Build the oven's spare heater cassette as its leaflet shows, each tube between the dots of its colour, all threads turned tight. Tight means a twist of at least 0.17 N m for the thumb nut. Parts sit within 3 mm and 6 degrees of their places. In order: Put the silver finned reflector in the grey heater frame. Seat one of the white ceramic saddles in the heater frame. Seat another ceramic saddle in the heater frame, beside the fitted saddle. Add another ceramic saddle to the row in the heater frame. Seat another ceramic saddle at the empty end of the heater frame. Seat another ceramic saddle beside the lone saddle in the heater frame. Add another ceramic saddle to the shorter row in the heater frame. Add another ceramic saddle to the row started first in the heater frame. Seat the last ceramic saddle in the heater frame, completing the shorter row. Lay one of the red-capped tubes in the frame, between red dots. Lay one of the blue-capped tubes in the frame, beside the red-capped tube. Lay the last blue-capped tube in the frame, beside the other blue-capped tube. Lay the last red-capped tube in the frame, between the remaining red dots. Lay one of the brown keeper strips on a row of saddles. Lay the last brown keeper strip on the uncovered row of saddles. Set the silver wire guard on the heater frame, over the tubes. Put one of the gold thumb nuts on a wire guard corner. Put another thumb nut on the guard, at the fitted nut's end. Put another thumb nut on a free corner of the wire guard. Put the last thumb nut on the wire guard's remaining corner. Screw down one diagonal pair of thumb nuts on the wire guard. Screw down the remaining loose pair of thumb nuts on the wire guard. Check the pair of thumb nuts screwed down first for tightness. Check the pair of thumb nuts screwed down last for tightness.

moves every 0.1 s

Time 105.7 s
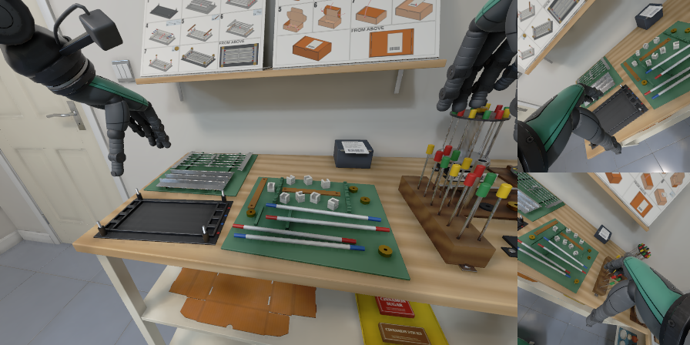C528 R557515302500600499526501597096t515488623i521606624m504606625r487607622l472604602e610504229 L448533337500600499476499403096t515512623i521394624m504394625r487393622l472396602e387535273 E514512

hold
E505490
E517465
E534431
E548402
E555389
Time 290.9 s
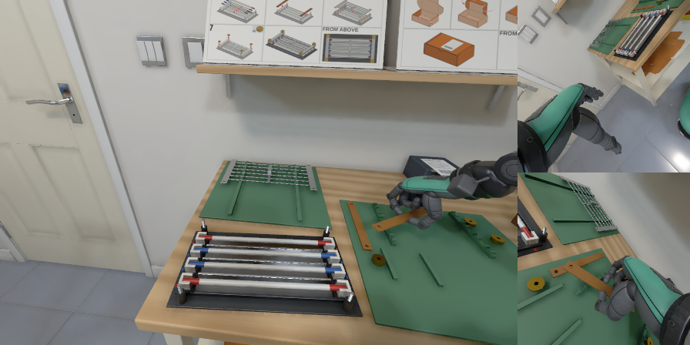C530 R585581341499600504458496591007t518531607i518561609m506545563r490542557l478541552e627537239 L400547261500600500458500409096t515512623i521394624m504394625r487393622l472396602e387539168 E494514

R452501476500465500500m500501499r499501499l500501499
R452500476499465500500
R452500476499465500500e496492516
R452501476499464501500e494490519
R453500476499465501500
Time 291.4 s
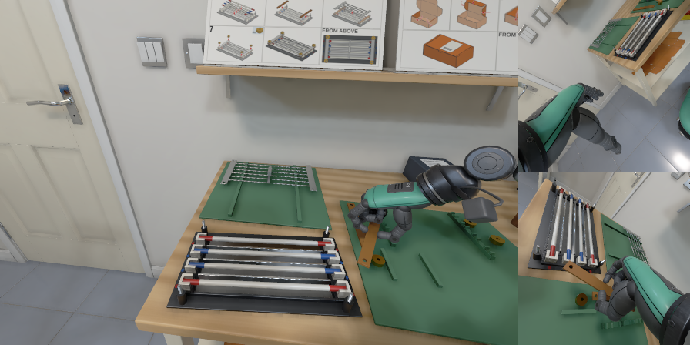C530 R561582329497600503413496549008t518531607i518561609m506545562r490542556l478542551e626535244 L400548261500600500458500409096t515512623i521394624m504394625r487393622l472396602e387539168 E494514

R453501477499466500500
R455500478499467500500
R466502483499474500500
R478502489500483501500
R490502495500492501500
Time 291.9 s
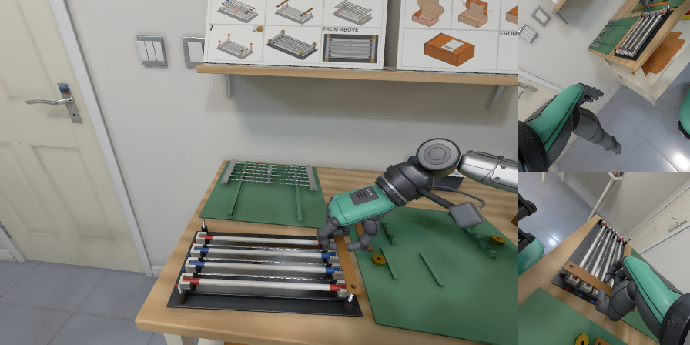C530 R543582321497600502400497506008t518531607i518561609m506545562r490542556l478542551e620532256 L400547261500600500458500409096t515512623i521394624m504394625r487393622l472396602e387539168 E494514

R496501497500497500500
R499500499499499500500
hold
hold
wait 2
R500502499499499502500
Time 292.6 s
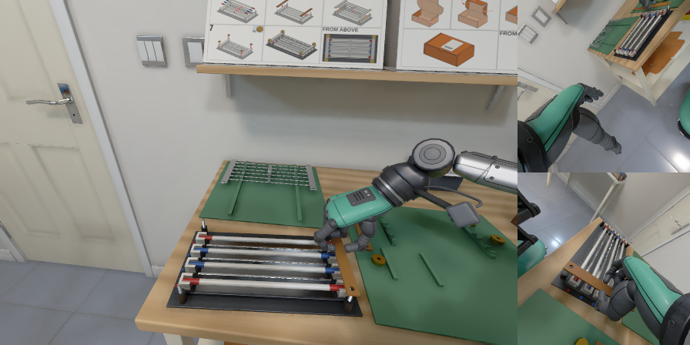C530 R542582320497600501400497505008t518531607i518561609m506545562r490542556l478542551e620532257 L400547261500600500458500409096t515512623i521394624m504394625r487393622l472396602e387539168 E494514

R499504499497498503500
R500505500497498502500
R500506500
R500506500
R500505499t499505496r500501500
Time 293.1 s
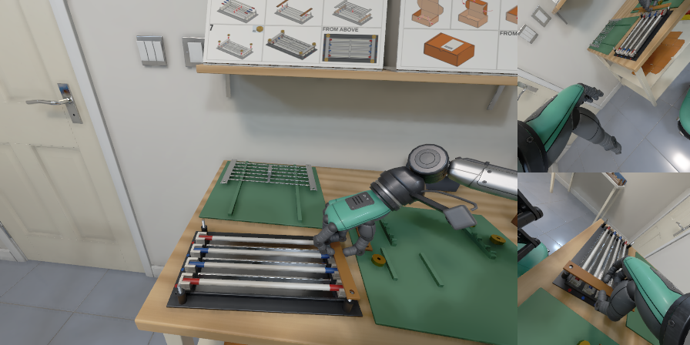C530 R542585320494600498400494502008t518531607i518561609m506545562r490542556l478542551e619533258 L400547261500600500458500409096t515512623i521394624m504394625r487393622l472396602e387539168 E494514

R500503499
hold
R500500500
hold
hold
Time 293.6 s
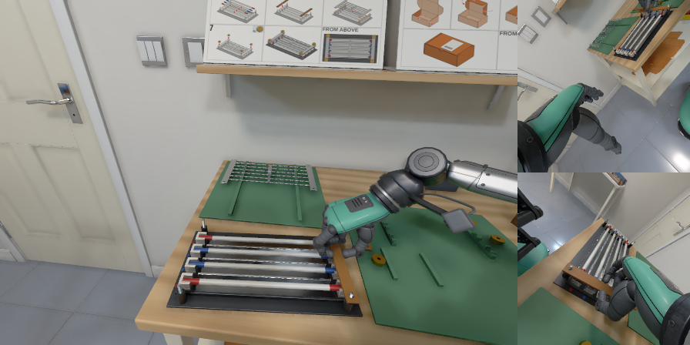C530 R542586320494600498400494503008t517531607i518561609m506545562r490543556l478542551e619533258 L400547261500600500458500409096t515512623i521394624m504394625r487393622l472396602e387539168 E494514

R500496500
R500492500499500500500e499495501
R500490500e498494502
R500492500499500500500
R500495500
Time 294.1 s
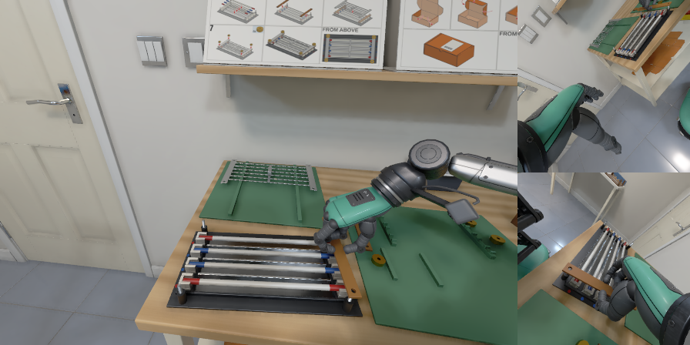C530 R542583320494600496400494503008t517531607i518561609m506545562r490543556l478542551e619532258 L400547261500600500458500409096t515512623i521394624m504394625r487393622l472396602e387539168 E494514

R500497500
R500498500
hold
hold
R500499500
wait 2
R501502499497501502500
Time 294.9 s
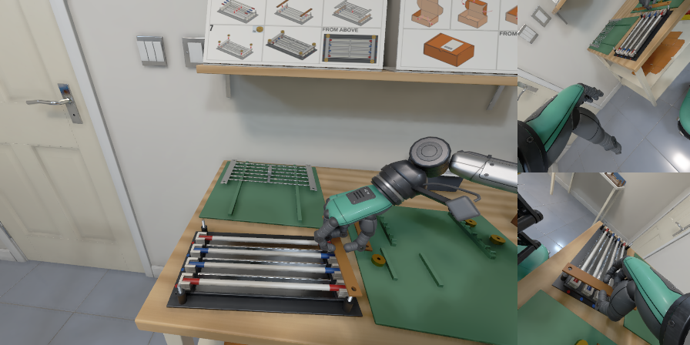C530 R542582320494600496400494503008t517531607i518561609m506545562r490543556l478542551e619532258 L400547261500600500458500409096t515512623i521394624m504394625r487393622l472396602e387539168 E494514

R502505499495502503500
R502506500496502502500
R500506500498501501500
R499506500
R500506500
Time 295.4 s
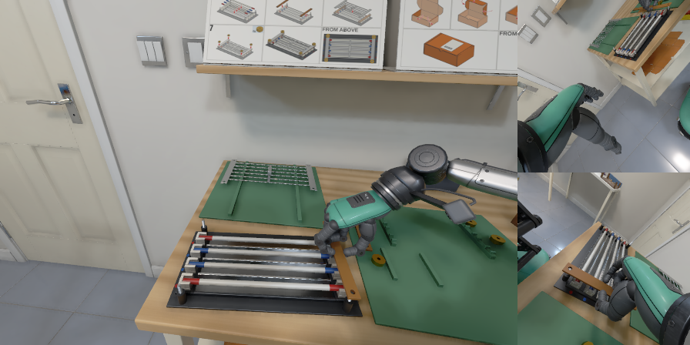C530 R542585320491599491401491505008t517531607i518561609m506545562r490543556l478542551e619533258 L400547261500600500458500409096t515512623i521394624m504394625r487393622l472396602e387539168 E494514

hold
hold
hold
R500496499
R500492499499500500500
